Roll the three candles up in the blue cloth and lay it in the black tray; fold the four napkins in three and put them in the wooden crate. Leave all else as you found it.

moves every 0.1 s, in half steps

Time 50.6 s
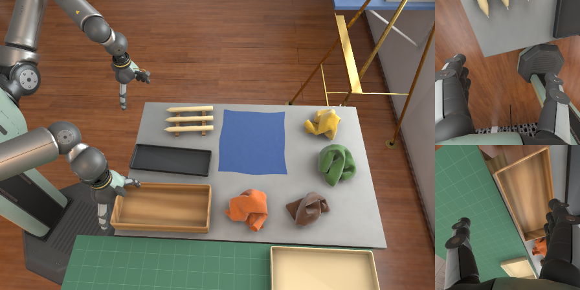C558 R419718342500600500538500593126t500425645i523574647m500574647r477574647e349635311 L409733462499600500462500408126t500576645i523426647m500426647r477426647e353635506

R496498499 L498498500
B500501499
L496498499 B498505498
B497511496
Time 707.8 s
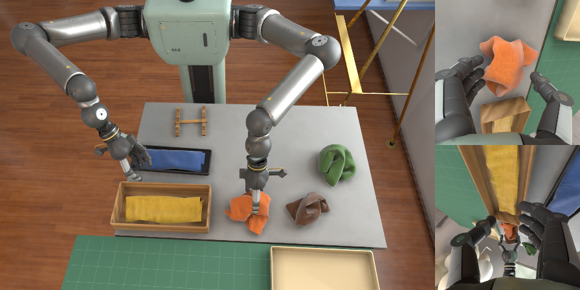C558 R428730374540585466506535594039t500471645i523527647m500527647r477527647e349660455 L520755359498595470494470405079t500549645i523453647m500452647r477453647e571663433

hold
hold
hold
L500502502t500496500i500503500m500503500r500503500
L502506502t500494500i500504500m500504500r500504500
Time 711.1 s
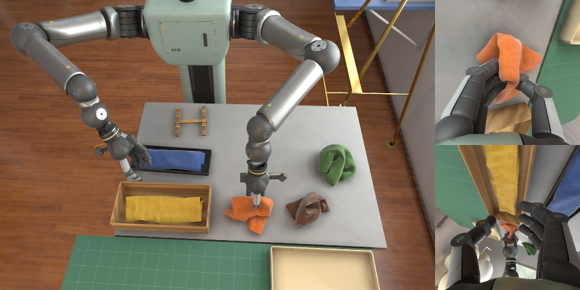C558 R428730374540585466506535594039t500471645i523527647m500527647r477527647e349660455 L521760358499595469494469405001t500512646i523497647m500493648r477498647e570666432

Lt500493500m500507499
Lt500493497i500503499m500506497r500503499
Lt500486493i500507497m500511495r500506497
Lt500480490i500509496m500515494r500509496
Li500508496m500516493
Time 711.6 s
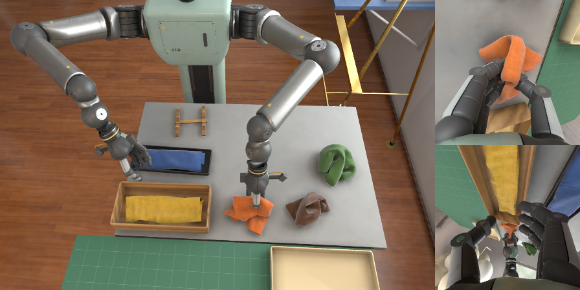C558 R428730374540585466506535594039t500471645i523527647m500527647r477527647e349660455 L521760358499595469494469405000t500509646i523503645m500492649r477504645e570666432

hold
hold
hold
hold
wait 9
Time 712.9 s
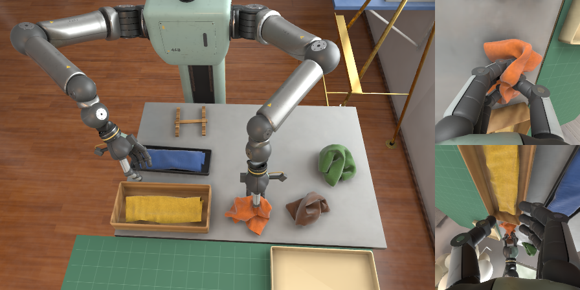C558 R428730374540585466506535594039t500471645i523527647m500527647r477527647e349660455 L521760358499595469494469405000t500507645i523507643m500490650r477508643e570666432

R500496502500500496500 L500482504
R500494502501500490500 L500466504500502502500
R498492504501500486500 L500446506498502504500
R498488502501502482500 L500430506e507468516
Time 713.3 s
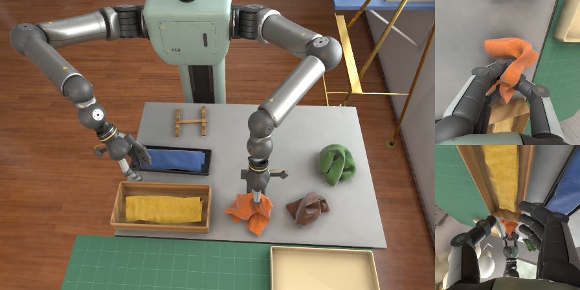C558 R428729374546583467508533594039t500471645i523527647m500527647r477527647e347662456 L521754359497595469494468405000t500507645i523507643m500490650r477508643e572664433

R498486502503502478500 L500416506498500504500e505462518
R498486502502500474500i500501500m500501500r500501500 L499412508498500504500e505462520
R498488502502500474500 L499410508498502504500e505466520
R498486502502502474500 L497408508498502504500e503466520
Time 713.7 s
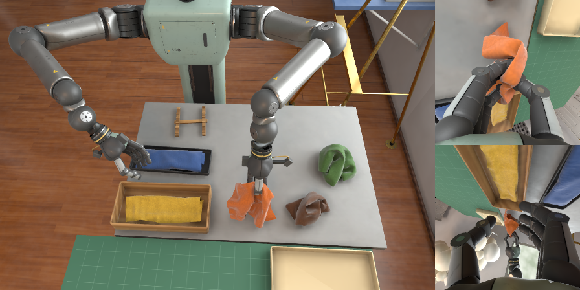C558 R428727374559574468515530594039t500471645i523528647m500528647r477528647e342667460 L521736360494594467494467406000t500507645i523507643m500490650r477508643e574655438

R498486506504502472500t500499500i500501500 L493410510499502508500e505468522
R497486508504500470500 L489410513497504512500
R497486508502500472500t500498500i500501500m500501500r500501500 L485412513497506514500
R497488508502502472500t500499500 L481412513497506514500
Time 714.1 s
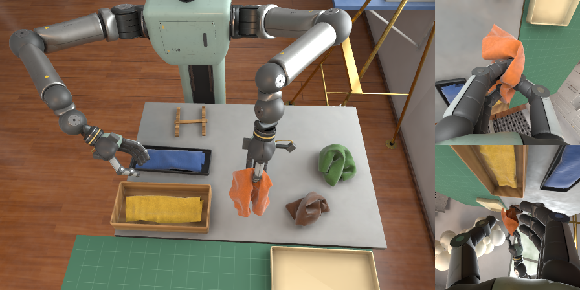C558 R427724375573561469521523595040t500470645i523528647m500528647r477528647e336674465 L518716362485593465494464407000t500507645i523507643m500490650r477508643e577649444

R497488508502502470500t500498500i500502500m500502500r500502500 L479414513497504514500
R495490508502502470500t500499500i500501500m500501500r500501500 L475416516497506514500
R495490508502502472500t500498500i500502500m500502500r500502500 L467420514497506514500
R495490510504500472500t500499500i500501500m500501500r500501500 L461424515497506514500e489476509
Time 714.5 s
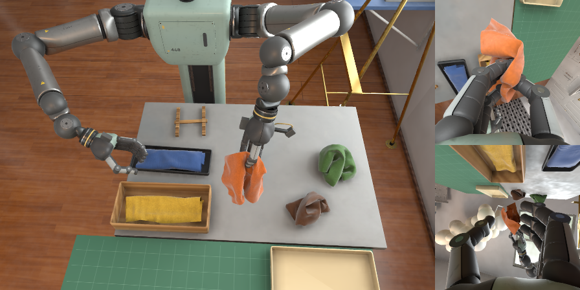C558 R426721377584544468527516595043t500469645i523530647m500530647r477530647e332681471 L512698365474590464494461408000t500507645i523507643m500490650r477508643e578645447

R497492512504500472500t500498500i500502500m500502500r500502500 L453428513497506516500e486476507
R495494512502502472500i500501500m500501500r500501500 L447434513497508516500
R495494512502502472500t500498500i500502500m500502500r500502500 L443436512497508516500
R495496510502502474500i500501500m500501500r500501500 L441438512497506516500
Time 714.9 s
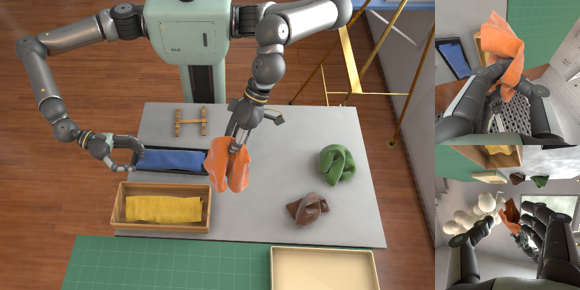C558 R425720379591526469530508595046t500467645i523531647m500531647r477531647e330688475 L501683367462585464494459409000t500507645i523507643m500489650r477508643e575641449

R497496510502500476500t500498500i500501500m500502500r500502500 L443442512497506516500
R497496510501500478500i500501500 L451448511497506514500
R499496508501500482500 L460460509499506510500
R498498506501500488500 L474472506499504508500
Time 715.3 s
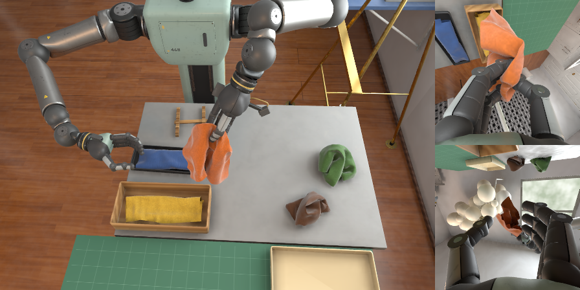C558 R424719381594512469531501595049t500466645i523532647m500533647r477533647e329693477 L489672369453581464494457410000t500507645i523507643m500489650r477508643e571638448

R500498504501502492500 L488484505
L498494504
hold
hold
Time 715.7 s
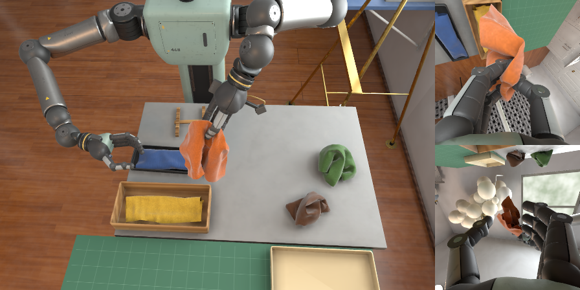C558 R424719381594509468532500595049t500466645i523532647m500533647r477533647e329694478 L488670369451579464495456410000t500507645i523507643m500489650r477508643e571638448

hold
hold
L502500502
L504500502
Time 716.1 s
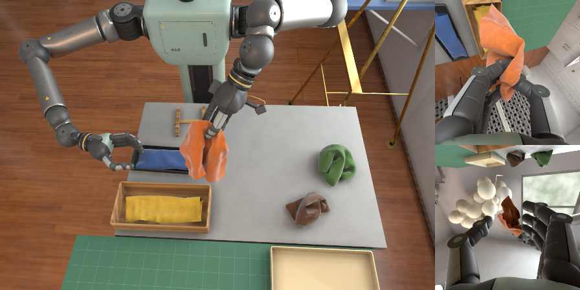C558 R424719381594509468532500595049t500466645i523532647m500533647r477533647e329694478 L487670369451579464495456410000t500507645i523507643m500489650r477508643e571638447

hold
hold
hold
hold
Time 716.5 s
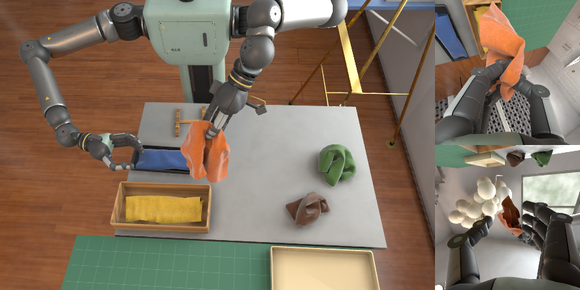C558 R424719381594509468532500595049t500466645i523532647m500533647r477533647e329694478 L488671369451579464495456410000t500507645i523507643m500489650r477508643e571638448

B499501500
B493504500
B484508500
B475513500
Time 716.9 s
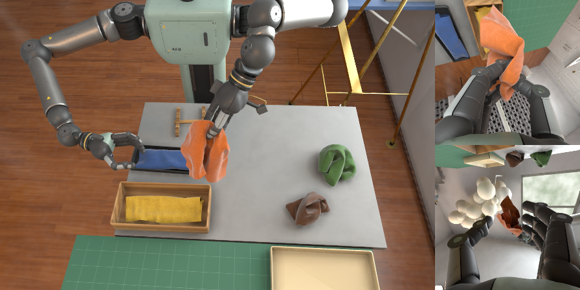C558 R426719383594509468532499595049t500466645i523532647m500533647r477533647e331694481 L489671371451580465494457410000t500507645i523507643m500489650r477508643e573638451

B466518500
B458522500
B452525500
B448528500
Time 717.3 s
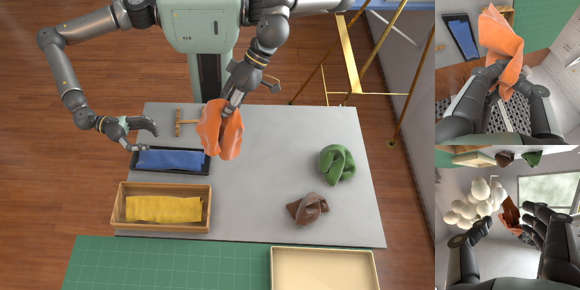C558 R436719401594509468532500595049t500466645i523532647m500533647r477533647e341694498 L500670389451579464495456410000t500507645i523507643m500489650r477508643e584638468

B444529500
B441531500
B440531500
B441532500
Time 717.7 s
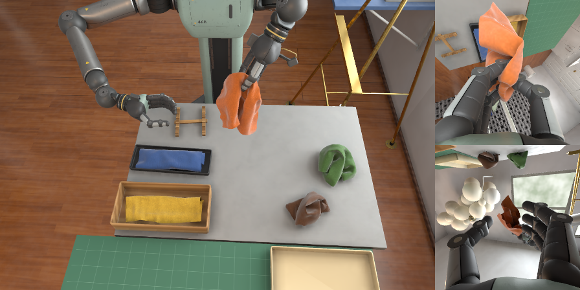C558 R451719425594509468532500595049t500466645i523532647m500533647r477533647e356694522 L514671413451579465494456410000t500507645i523507643m500489650r477508643e598638492

B443530500
B447528500
B451525500
B458522499
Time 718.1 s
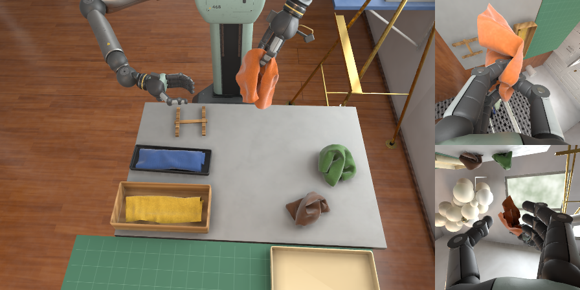C558 R465718448594509468532500595049t500466645i523532647m500533647r477533647e369694545 L529670436451579464495456410000t500507645i523507643m500489650r477508643e612639514

B464519500
B473515500
B482510500
B491505500
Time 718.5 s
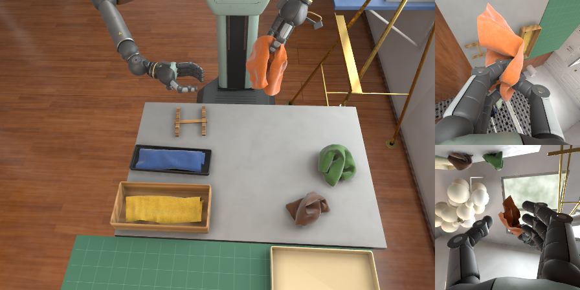C558 R472718459594509468532500595049t500466645i523532647m500533647r477533647e377694557 L536670448450579464495456410000t500507645i523507643m500489650r477508643e619639526

hold
hold
L498498504
hold
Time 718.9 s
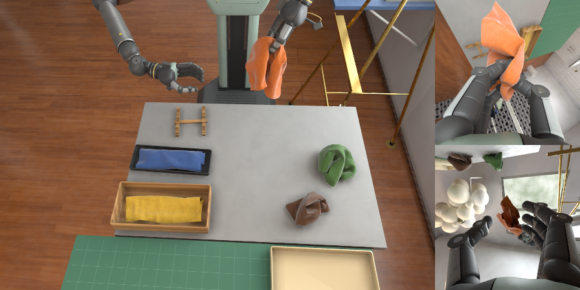C558 R472719460594509468532499595049t500466645i523532647m500533647r477533647e377694557 L536671448451580465494457410000t500507645i523507643m500489650r477508643e619639527

hold
R502496504
hold
hold
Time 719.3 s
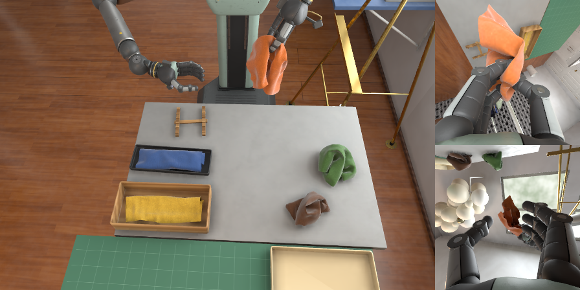C558 R473719460594509468532500595049t500466645i523532647m500533647r477533647e377694558 L536670449451579464495456410000t500507645i523507643m500489650r477508643e620638527

hold
hold
hold
hold
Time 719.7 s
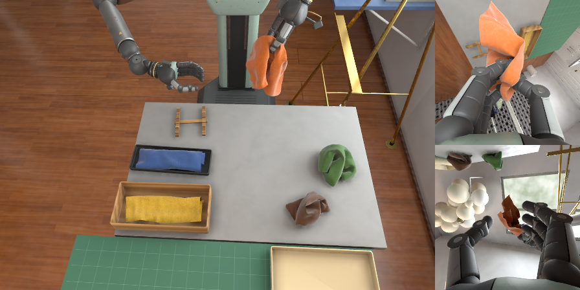C558 R473719460594509468532500595049t500466645i523532647m500533647r477533647e377694558 L536671449451579464494456410000t500507645i523507643m500489650r477508643e620638527

hold
hold
hold
hold
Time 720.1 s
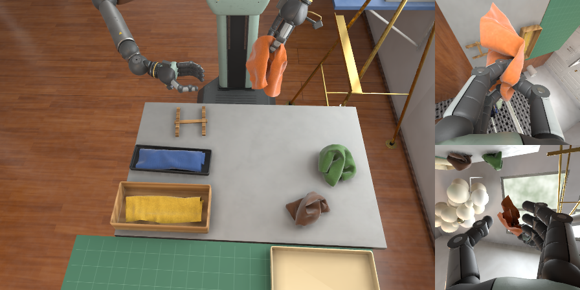C558 R473719460594509468532500595049t500466645i523532647m500533647r477533647e377694558 L536671449451579464495456410000t500507645i523507643m500489650r477508643e620638527

hold
hold
hold
hold
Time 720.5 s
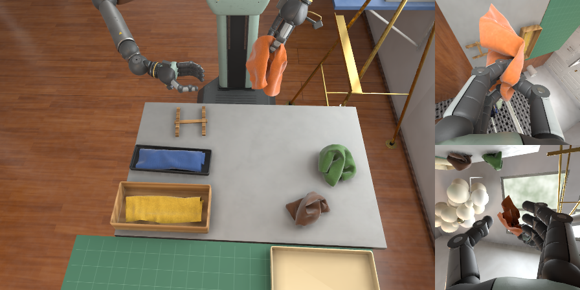C558 R473719460594509468532500595049t500466645i523532647m500533647r477533647e377694558 L536671449451579464495456410000t500507645i523507643m500489650r477508643e620638527

hold
hold
hold
hold
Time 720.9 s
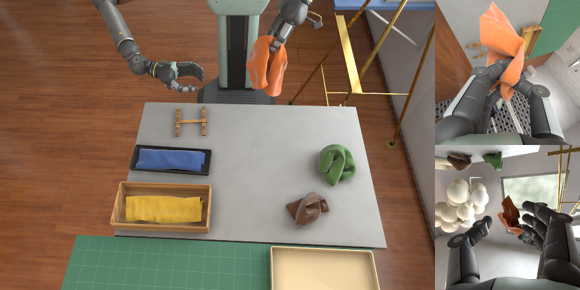C558 R473719460594509468532500595049t500466645i523532647m500533647r477533647e377694558 L536671449451579464495456410000t500507645i523507643m500489650r477508643e620638527

hold
hold
hold
R502498502
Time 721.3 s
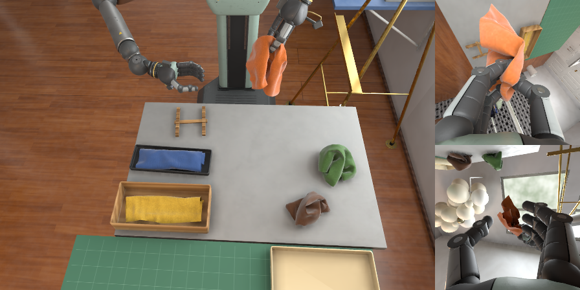C558 R473719460594509468532500595049t500466645i523532647m500533647r477533647e377694558 L536671449451579464495456410000t500507645i523507643m500489650r477508643e620638527

R512498497500496498500 L502498506500506500500
R524498494500492496500 L503498510500510500500
R535496490500490494500 L503500512500516500500
R545496483497486490500 L503500514500522500500
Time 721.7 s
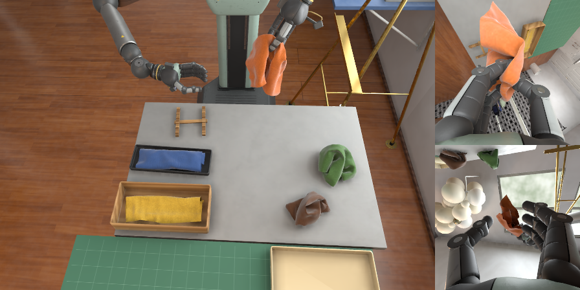C558 R476719459596507471529499596049t500466645i523532647m500533647r477533647e380695553 L536670450449579467490456411000t500507645i523507643m500489650r477508643e620639527

R555496480497482488500 L503498516500528500500
R561498478499482488500 L501498518500530500500
R561496478499482488500 L501498520500530500500
R561496480499482488500 L501496520500530500500
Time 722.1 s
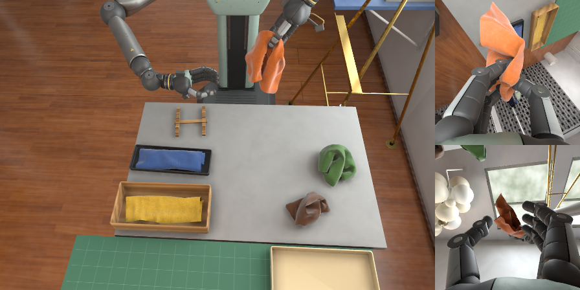C558 R489718454599497486514498599049t500466645i523532647m500533647r477533647e388701539 L536671454443580480469456415000t500506645i523507643m500489650r477508643e620639527

R561494480499482488500 L501496520500530500500
R561496480497480488500 L501498520500530500500m500519492
R561496478497480488500 L501498520500530500500
R561496478499482488500 L501498520500530500500
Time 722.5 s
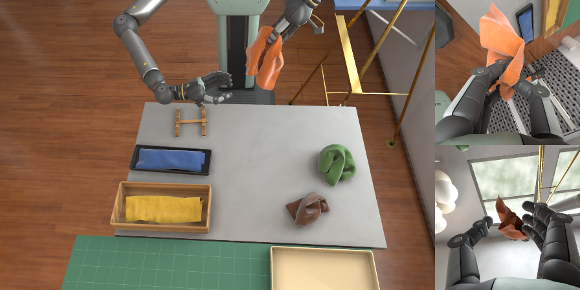C558 R501717450599489499501499600049t500466645i523532647m500533647r477533647e402707526 L536670457440579492453456423000t500506645i523507643m500489650r477508643e617637526

R557496480499484488500 L499498518500528500500
R549496485499486490500 L499496516500526500500
R537496488499488492500 L499498514500520500500
R526496492500492494500 L499498512500512500500
